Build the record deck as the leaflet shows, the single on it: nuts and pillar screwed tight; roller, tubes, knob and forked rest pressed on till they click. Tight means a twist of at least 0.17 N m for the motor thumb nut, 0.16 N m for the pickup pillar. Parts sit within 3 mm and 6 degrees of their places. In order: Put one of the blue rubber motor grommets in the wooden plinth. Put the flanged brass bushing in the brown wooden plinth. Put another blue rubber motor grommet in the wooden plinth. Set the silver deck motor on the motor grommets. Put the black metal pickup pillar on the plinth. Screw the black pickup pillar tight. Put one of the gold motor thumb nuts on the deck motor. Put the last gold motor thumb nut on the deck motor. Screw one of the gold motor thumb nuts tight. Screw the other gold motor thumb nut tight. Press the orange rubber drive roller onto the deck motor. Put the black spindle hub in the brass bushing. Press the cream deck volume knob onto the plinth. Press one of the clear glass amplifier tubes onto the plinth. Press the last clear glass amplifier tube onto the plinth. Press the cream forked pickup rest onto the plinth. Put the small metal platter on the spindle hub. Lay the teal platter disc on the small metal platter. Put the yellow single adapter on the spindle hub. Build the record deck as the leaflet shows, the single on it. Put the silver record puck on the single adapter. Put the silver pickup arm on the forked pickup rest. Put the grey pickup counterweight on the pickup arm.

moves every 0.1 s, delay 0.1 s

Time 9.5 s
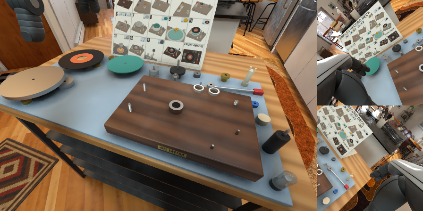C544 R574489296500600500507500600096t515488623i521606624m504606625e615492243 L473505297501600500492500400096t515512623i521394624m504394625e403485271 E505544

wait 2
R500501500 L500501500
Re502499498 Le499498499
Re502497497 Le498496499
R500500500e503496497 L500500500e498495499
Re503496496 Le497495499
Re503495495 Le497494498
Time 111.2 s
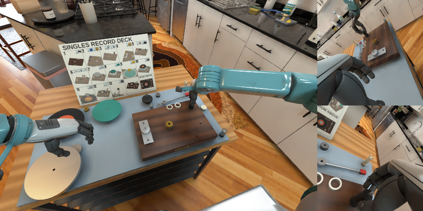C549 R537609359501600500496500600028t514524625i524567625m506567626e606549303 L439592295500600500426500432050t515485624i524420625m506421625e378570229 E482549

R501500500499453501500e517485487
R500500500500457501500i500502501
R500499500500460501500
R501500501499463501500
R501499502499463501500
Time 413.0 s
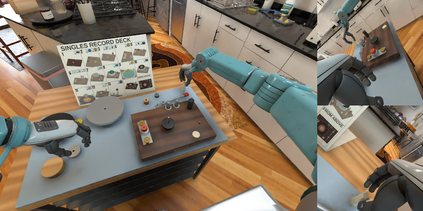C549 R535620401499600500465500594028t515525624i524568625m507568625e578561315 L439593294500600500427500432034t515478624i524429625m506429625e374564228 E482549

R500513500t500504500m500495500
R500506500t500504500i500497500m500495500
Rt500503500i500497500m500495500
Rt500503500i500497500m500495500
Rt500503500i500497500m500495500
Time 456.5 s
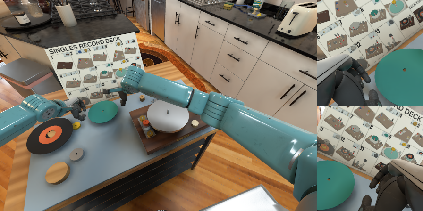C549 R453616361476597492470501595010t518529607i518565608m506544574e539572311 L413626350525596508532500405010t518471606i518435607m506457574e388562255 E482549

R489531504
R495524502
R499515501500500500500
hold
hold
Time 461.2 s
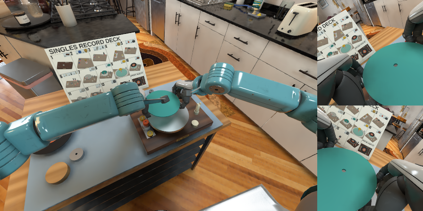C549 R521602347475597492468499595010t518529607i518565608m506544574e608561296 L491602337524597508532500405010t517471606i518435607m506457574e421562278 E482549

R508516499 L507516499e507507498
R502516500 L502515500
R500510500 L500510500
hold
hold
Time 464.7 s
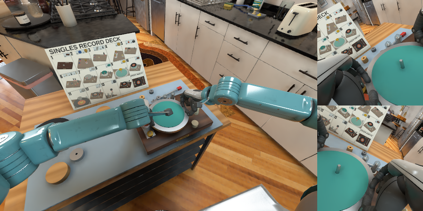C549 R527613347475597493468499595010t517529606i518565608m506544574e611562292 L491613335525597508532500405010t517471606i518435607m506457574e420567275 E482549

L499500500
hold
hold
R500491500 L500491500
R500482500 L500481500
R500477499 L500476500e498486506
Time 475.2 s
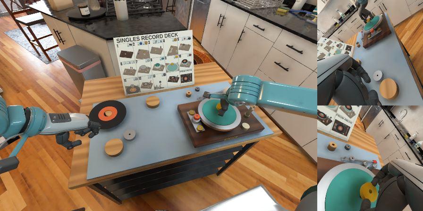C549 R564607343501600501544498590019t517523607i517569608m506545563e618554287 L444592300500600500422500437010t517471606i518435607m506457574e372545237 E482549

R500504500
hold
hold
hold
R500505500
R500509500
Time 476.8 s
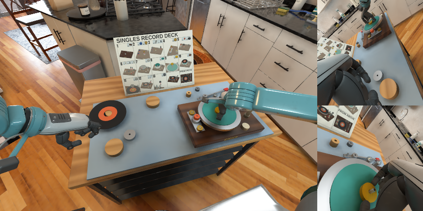C549 R564612343501600501544498590026t516518607i516574608m506545563e617556287 L444592300500600500422500437010t517471606i518435607m506457574e372545237 E482549

R500490500t502511500 L496502507499494499500
R499482500500499500500i501495500 L491504513498489498500
R493482502500498501500t500505500i500495500 L487505518498485498500
R484488504500496501500t500496499i500498499 L486506521498483498500
R468497506501493502500t500498498i501496498m500500498 L486507522498482497500e501500503
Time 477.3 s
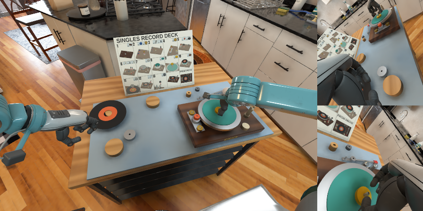C549 R563606344501600501543498591013t517528607i517568608m506544574e618554288 L441594304502600498432500427010t517471606i518435607m506457574e372545238 E482549

R455503508501489503500t500500499i500498500m500500501 L486507522498482497500
R449507509501488504500t500503501m500500501 L485507522499482497500
R449508510501488504500t501503501e470521520 L485509521499482497500
R449508510501488504500t500502500i500497499m500500499e470517519 L486509521499482497500
R448509509501487504500i500499500m500500501 L486510521499482497500
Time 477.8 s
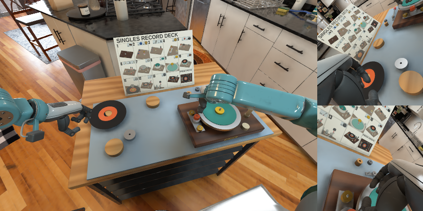C549 R537607348495600502523499597012t517528607i517565608m506544574e601567299 L433598317510599496463500407010t517471606i518435607m506457574e374548241 E482549

R449509509501487504500t500501499i500497499m500500499 L485511521500482497500
R449509509500488504500t500501500i500501500m500500501 L486511521500482496500
R449510510500488505500 L486512520500482496500
R449510510500488505500 L485513521500482497500
R449511509500488504500e467506510 L486515521501482497500
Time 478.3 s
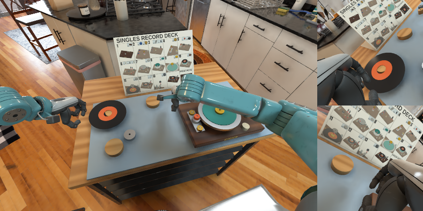C549 R509613353487599500500500600009t517530606i518565607m506543574e583575306 L425604329518598499496500400010t517471606i518435607m506457574e376552244 E482549

R449510510500488504500e466504510 L486517521501482497500
R450511510500488505500e465504508 L486521520501482497500
R450512510500488505500e464503506 L486524520501482497500
R450513510500488504500 L488528518502484497500
R452513509499488504500 L490530514502487498500
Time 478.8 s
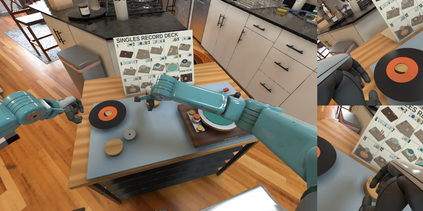C549 R481619359481598496478500597010t517530606i518565607m506543575e562576310 L418615340523597506529499404010t517471606i518435607m506457574e382560249 E482549

R457513508499489504500 L494528509501492499500
R464513508499491504500 L497521504
R473512506500494503500 L499512501500499500500e502503502
R482511504500496502500 Le500499501
R492507502
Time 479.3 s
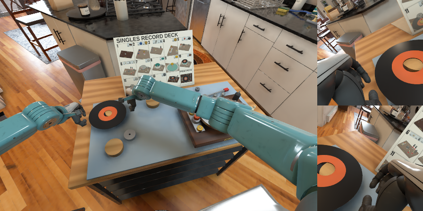C549 R461625362477597490462500592010t517530606i518565607m506543575e546575310 L416626344524597510539499408010t517471606i518435607m506457574e385564251 E482549

R498502501
hold
hold
R501504500 L500503500
R502508500 L501507500501500500500
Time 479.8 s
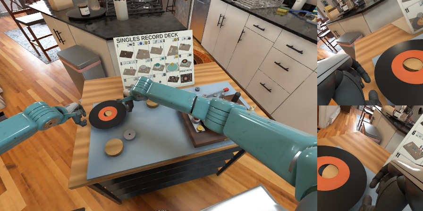C549 R460627363476597490461500592010t517530606i518565607m506543575e546576310 L416627344524597510539500408010t517471606i518435607m506457574e385564251 E482549

R501510500 L501510500
R500510500 L500510500
R500510500 L499510500
R500510500 L500509500
R499507500 L501507501
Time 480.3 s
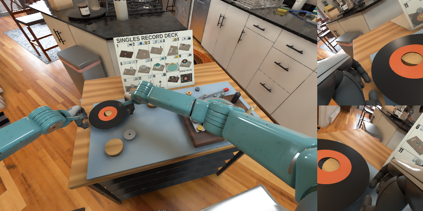C549 R460632363476597490461500592010t517530606i518565607m506543575e545577309 L416632344524597510539500408010t517471606i518435607m506457574e386567251 E482549

R498504499 L502505501
R496503498 L504503501
R494501497 L506501502
R493500497 L507500503
R494500498 L506499503
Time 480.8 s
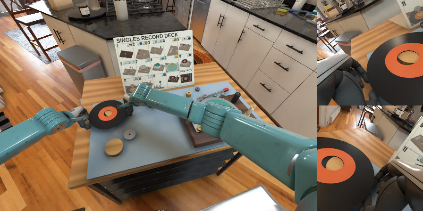C549 R458633362476597490461500592010t517530606i518565607m506543575e542578308 L418633345524597510539500408010t517471606i518435607m506457574e388568252 E482549

R496500499 L504499502
hold
hold
hold
R500493500 L500494500
R500486499 L500486499
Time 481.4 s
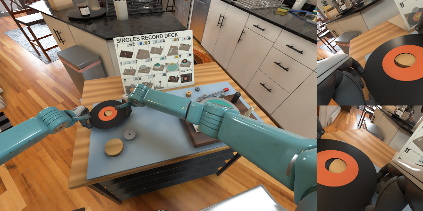C549 R457633361476597490461500592010t517530606i518565607m506543575e542577308 L419633345524597510539500408010t517471606i518435607m506457574e388568252 E482549

R500476498e508492507 L500476498
R500470495e509490508 L500470495
R501467489e511492507 L500468489
R501469482 L501470482
R501473476 L501473476e484485485
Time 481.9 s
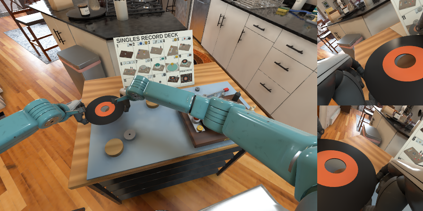C549 R457619358476597490461500592010t517530606i518565607m506543575e547574311 L419619342524597511539501408010t517471606i518435607m506457574e382562248 E482549

R501477472 L502477472
R502481470 L502481469
R501484467 L502484467
R501487466 L502487466
R502490465 L502490465
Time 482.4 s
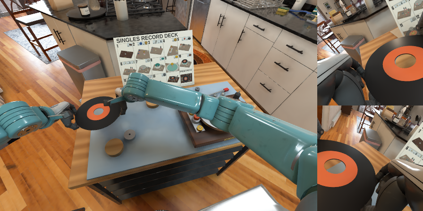C549 R458608342476597491461499592010t517530606i518565607m506543575e551576311 L420608326524597511539501408010t517471606i518435607m506457574e374556237 E482549

R502492464e502504498 L502492464
R501493464e500504498 L502494464
R501495465e498505496 L502495466
R501497468e497506495 L502497469
R501498475e497505496 L502499475
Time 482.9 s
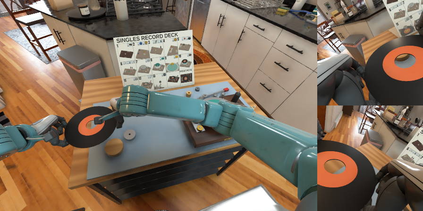C549 R459604323476597490461500592010t517530606i518565607m506543575e551579309 L421604307524597511539501408010t517471606i518435607m506457574e370553223 E482549

R501499483e498503498 L501500483
R500500491 L500500491
hold
hold
hold
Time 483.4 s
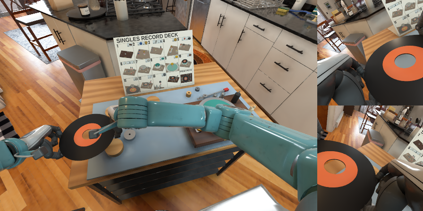C549 R459604317476597490461500592010t517530606i518565607m506543575e550579308 L421604300524597510539500408010t517471606i518435607m506457574e369551219 E482549

B500499500
R500500500 B500498500
B500497499
B500495499
B500494499
B500493499
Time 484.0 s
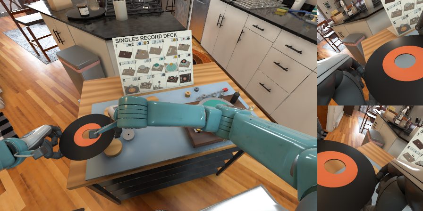C549 R459604317476597490461500592010t517530606i518565607m506543575e551579308 L421604300524597510539500408010t517471606i518435607m506457574e369551220 E482549

B500492498
B500491498
B500490498
B500490498
B500490498
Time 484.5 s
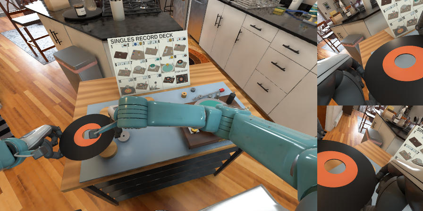C549 R459604317476597490461500592010t517530606i518565607m506543575e551579308 L421604300524597510539500408010t517471606i518435607m506457574e369551220 E482549

B500491498
B500491498
B500492499
B500493499
B500494499
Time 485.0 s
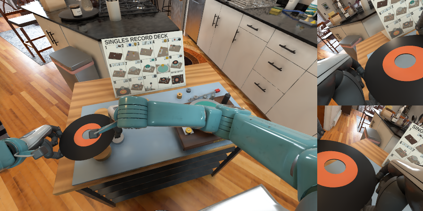C549 R459604317476597490461500592010t517530606i518565607m506543575e551579308 L421604300524597510539500408010t517471606i518435607m506457574e369551220 E482549

B500495499
B500497499
hold
B500499500
B500498500
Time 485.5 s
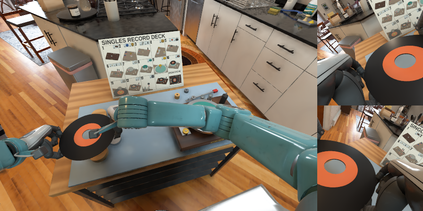C549 R459604317476597490461500592010t517530606i518565607m506543575e550579308 L421604300524597510539500408010t517471606i518435607m506457574e369551219 E482549

B500497500
B500495499
B500493499
B500492498
B500492498
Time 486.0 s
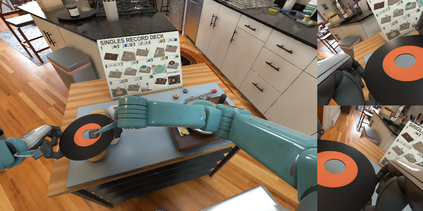C549 R459604317476597490461500592010t517530606i518565607m506543575e551579308 L421604300524597510539500408010t517471606i518435607m506457574e369551220 E482549

B500491498
B500491499
B500490498
B500490498
B500490498
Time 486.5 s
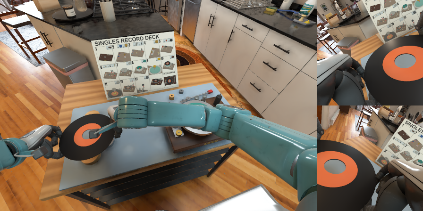C549 R459604317476597490461500592010t517530606i518565607m506543575e551579308 L421604300524597510539500408010t517471606i518435607m506457574e369551220 E482549

B500491498
B500492499
B500493499
B500494499
B500496499
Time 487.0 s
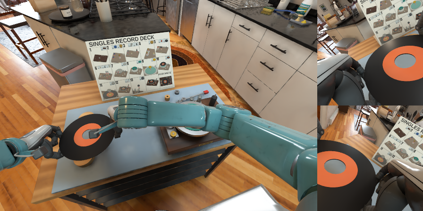C549 R459604317476597490461500592010t517530606i518565607m506543575e551579308 L421604300524597510539500408010t517471606i518435607m506457574e369551220 E482549

B500497499
hold
hold
B500499500
B500497500
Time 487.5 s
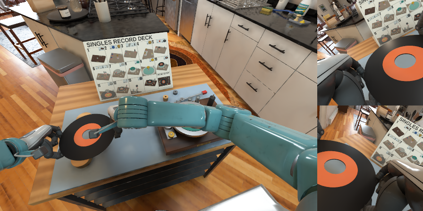C549 R459604317476597490461500592010t517530606i518565607m506543575e550579308 L421604300524597510539500408010t517471606i518435607m506457574e369551219 E482549

B500495499
B500493498
B500492498
B501491499
B501491499
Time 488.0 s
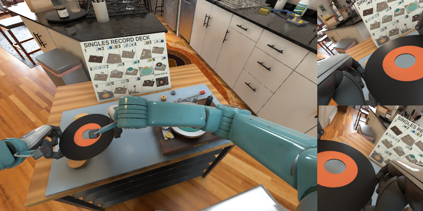C549 R459604317476597490461500592010t517530606i518565607m506543575e550579308 L421604300524597510539500408010t517471606i518435607m506457574e369551219 E482549

B500490498
B499490498
B500490498
B500491498
B500492498
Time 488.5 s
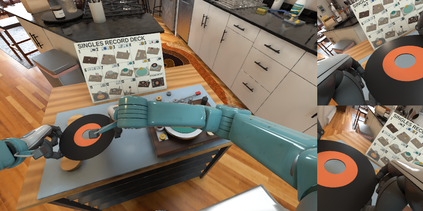C549 R459604317476597490461500592010t517530606i518565607m506543575e551579308 L421604300524597511539500408010t517471606i518435607m506457574e369551220 E482549

B500492499
B500493499
B500494499
B500496499
B500497499
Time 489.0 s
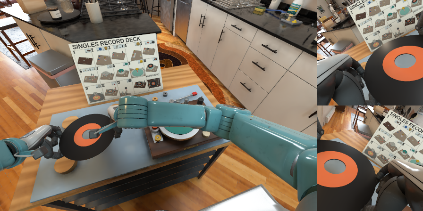C549 R459604317476597490461500592010t517530606i518565607m506543575e550579308 L421604300524597510539500408010t517471606i518435607m506457574e369551219 E482549

hold
hold
B500498500
B500496500
B500495499
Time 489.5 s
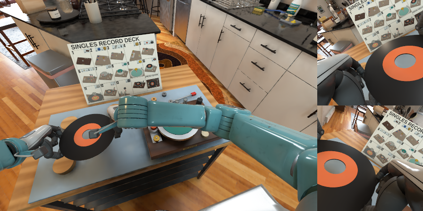C549 R459604317476597490461500592010t517530606i518565607m506543575e551579308 L422604300524597510539500408010t517471606i518435607m506457574e369551220 E482549

B500493498
B500492498
B500491499
B500491499
B500491498
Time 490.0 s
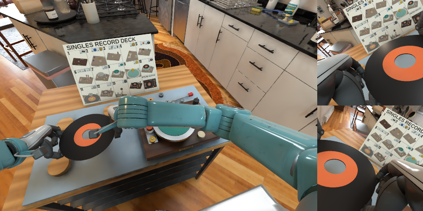C549 R459604317476597490461500592010t517530606i518565607m506543575e551579308 L421604300524597510539500408010t517471606i518435607m506457574e369551220 E482549

B500490498
B500490498
B500491498
B500491498
B500492499
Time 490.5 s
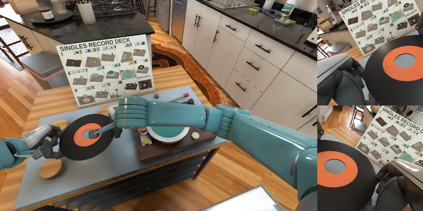C549 R459604317476597490461500592010t517530606i518565607m506543575e551579308 L421604300524597510539500408010t517471606i518435607m506457574e369551220 E482549

B500493499
B500495499
B500496499
hold
B500499500
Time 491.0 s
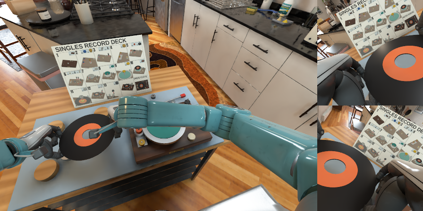C549 R459604317476597490461500592010t517530606i518565607m506543575e550579308 L421604300524597510539500408010t517471606i518435607m506457574e369551219 E482549

B500499500
B500497499
B500496499
B500495499
B500493499
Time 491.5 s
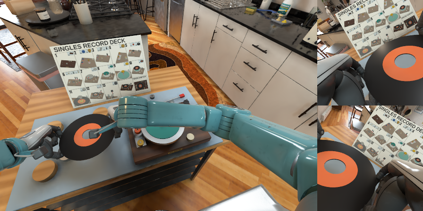C549 R459604317476597490461500592010t517530606i518565607m506543575e551579308 L421604300524597510539500408010t517471606i518435607m506457574e369551220 E482549

B501492498
B501491498
B500491498
B500490498
B500490498
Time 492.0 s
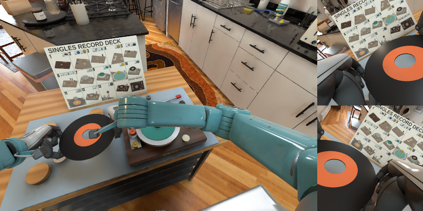C549 R459604317476597490461500592010t517530606i518565607m506543575e551579308 L421604300524597510539500408010t517471606i518435607m506457574e369551220 E482549

B500490499
B500491499
B500492498
B500492498
B500493499
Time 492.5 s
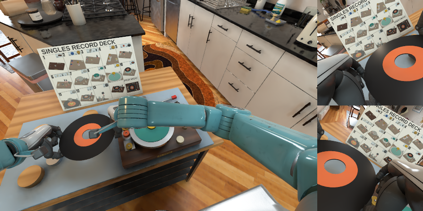C549 R459604317476597490461500592010t517530606i518565607m506543575e551579308 L421604300524597510539500408010t517471606i518435607m506457574e369551220 E482549

B500495499
B500496499
hold
hold
B500499500
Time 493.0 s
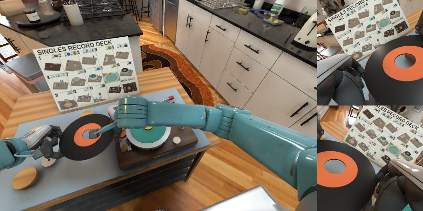C549 R459604317476597490461500592010t517530606i518565607m506543575e550579308 L421604300524597510539500408010t517471606i518435607m506457574e369551219 E482549

B500497500
B500496499
B500494499
B500493499
B500492498
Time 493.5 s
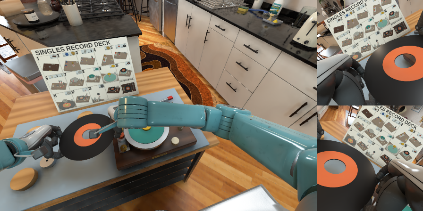C549 R459604317476597490461500592010t517530606i518565607m506543575e551579308 L421604300524597510539500408010t517471606i518435607m506457574e369551220 E482549

B500491498
B500490498
B500490498
B500491498
B500491498
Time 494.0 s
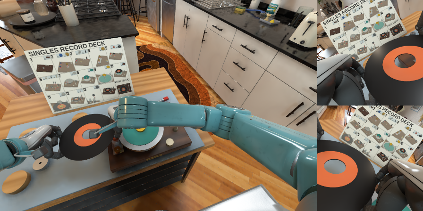C549 R459604317476597490461500592010t517530606i518565607m506543575e551579308 L421604300524597510539500408010t517471606i518435607m506457574e369551220 E482549

B500491498
B500491499
B500492499
B500494499
B500495499
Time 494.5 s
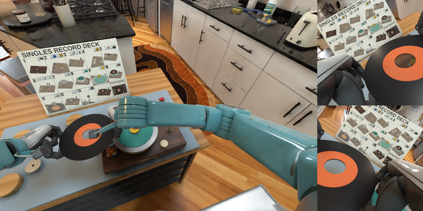C549 R459604317476597490461500592010t517530606i518565607m506543575e551579308 L421604300524597510539500408010t517471606i518435607m506457574e369551219 E482549

B500497499
B500498499
hold
B500499500
B500497500
